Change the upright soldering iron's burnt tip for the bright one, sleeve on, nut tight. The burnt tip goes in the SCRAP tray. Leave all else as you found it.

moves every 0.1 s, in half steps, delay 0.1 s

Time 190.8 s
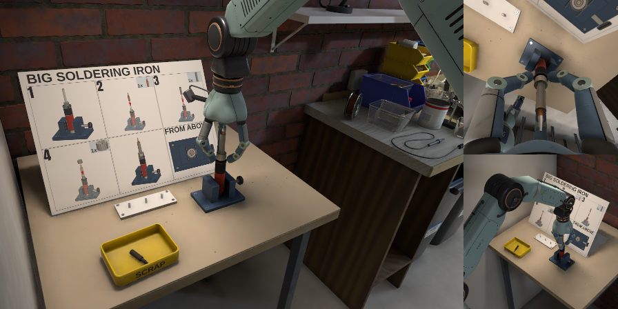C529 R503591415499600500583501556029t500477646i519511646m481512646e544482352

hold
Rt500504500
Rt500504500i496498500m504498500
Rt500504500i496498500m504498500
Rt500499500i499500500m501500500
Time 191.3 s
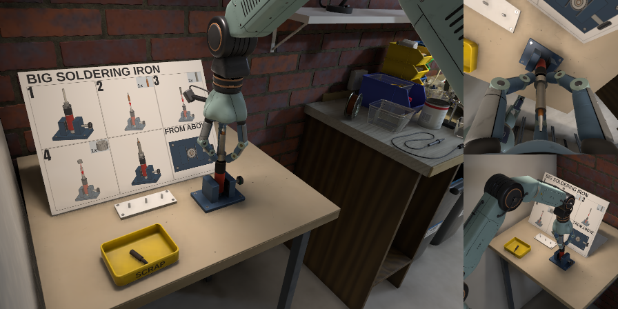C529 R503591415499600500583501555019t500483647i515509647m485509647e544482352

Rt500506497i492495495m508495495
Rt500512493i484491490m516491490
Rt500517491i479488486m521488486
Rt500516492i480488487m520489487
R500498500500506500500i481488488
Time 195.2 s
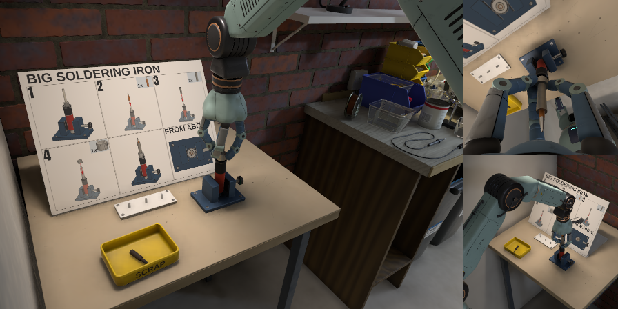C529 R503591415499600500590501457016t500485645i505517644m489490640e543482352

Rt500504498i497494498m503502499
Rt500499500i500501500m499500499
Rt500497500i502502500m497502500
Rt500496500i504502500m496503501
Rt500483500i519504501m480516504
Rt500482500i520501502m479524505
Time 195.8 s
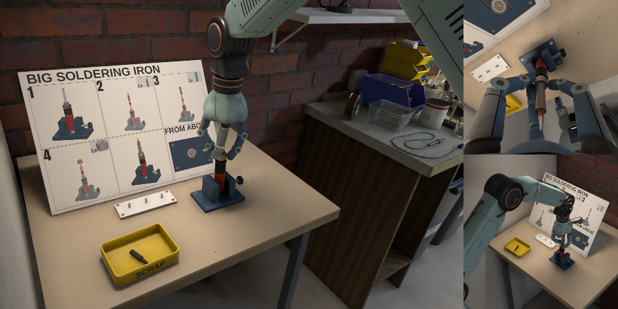C529 R503591415499600500590501457022t500481646i508518644m485490640e544482352

Rt500489501i517499502m483527505
Rm495514503
Ri504498501m502506502
hold
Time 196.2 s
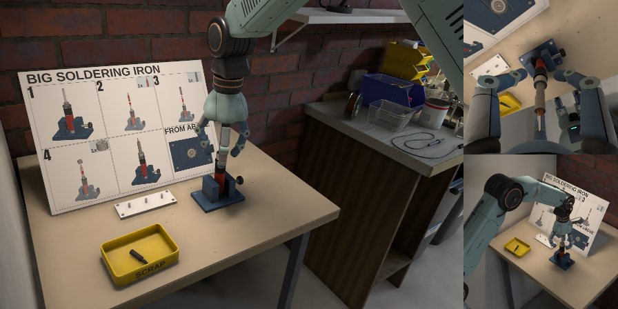C529 R503591415499600500590501457051t500467647i527518646m469516646e544482352

hold
hold
R500490500500496500500
R500476500500492500500
R500458500500486500500
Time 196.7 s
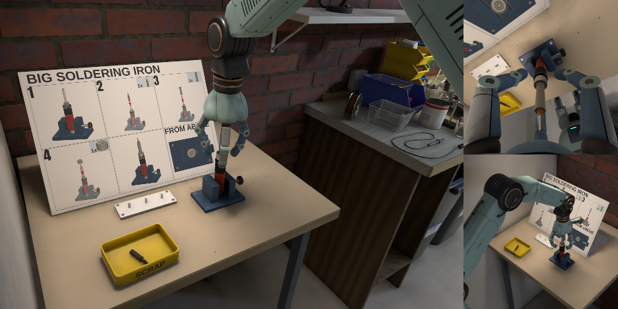C529 R503590415499600500591501458050t500467647i528517647m471516647e544482352

R500442500500478500500
R498426501500472500500
R500418500500470500500
R502426496500470500500
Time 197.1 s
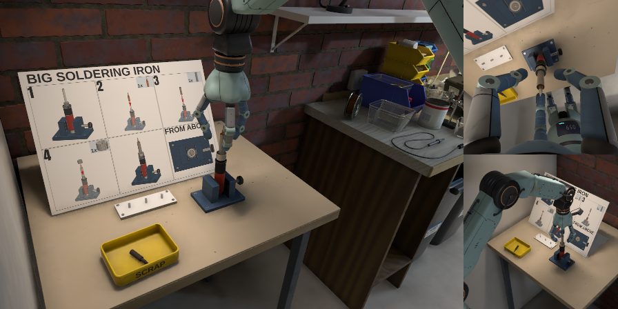C529 R503578415499600501596501473050t500467647i528517647m471516647e546477349

R505438494504470502500
R511450484512464506500
R516462472519458511500
R522472463524454512500
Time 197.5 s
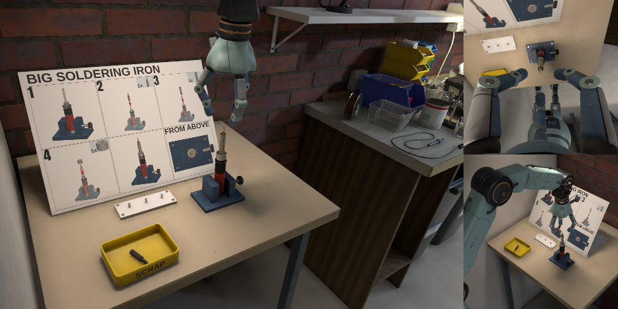C529 R504564413497600505600503497050t500467647i528517647m471516647e550470342

R525480463529456511500
R525484463529456508500
R523484462532458505500
R523484462534458504500
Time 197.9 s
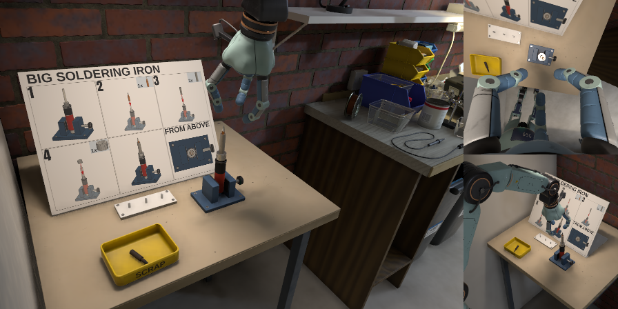C529 R509559406484596522594508532050t500467647i528517647m471516647e560459327

R523486462534458501500
R521488466530466499500
R516490472526472498500
R512492483519480498500
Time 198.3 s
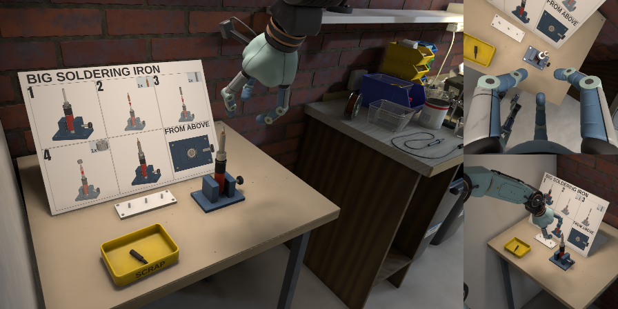C529 R513556398474588539581498559050t500467647i528517647m471516647e569453313

R507496489510488500500
R504498495504494499500
hold
hold
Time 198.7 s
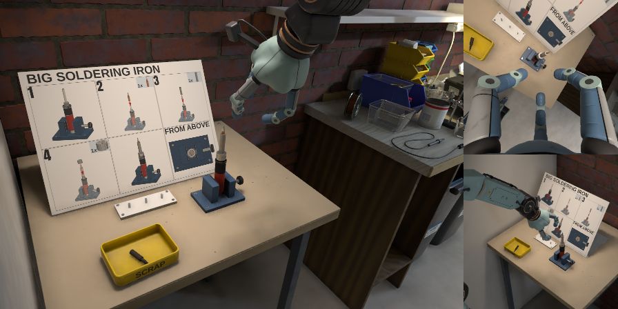C529 R515554396470585544574491567050t500467647i528517647m471516647e572451308

hold
hold
hold
hold
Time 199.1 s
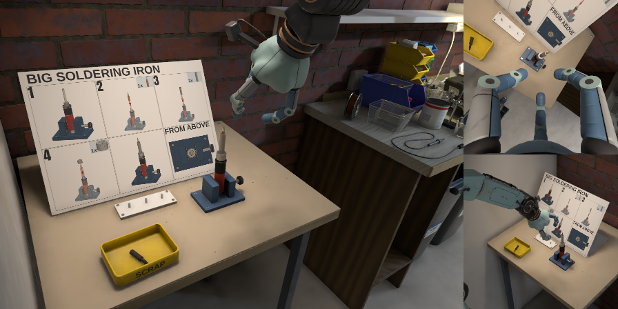C529 R515554396470585544574491567050t500467647i528517647m471516647e572451308

hold
hold
hold
hold
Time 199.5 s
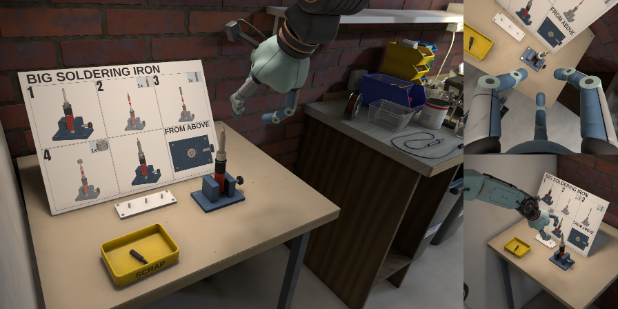C529 R515554396470585544574491567050t500467647i528517647m471516647e572451308

done
